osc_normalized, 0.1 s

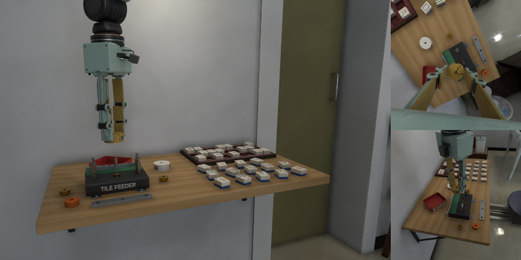R 744 610 161, -1 -1 -100, -81 59 0, 55. Camera -105 684 312, 92 -36 -18, -36 -93 0

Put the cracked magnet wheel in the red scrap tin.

[0.095, 0.000, -0.019, -0.004, -0.002, -0.250, 0.47]
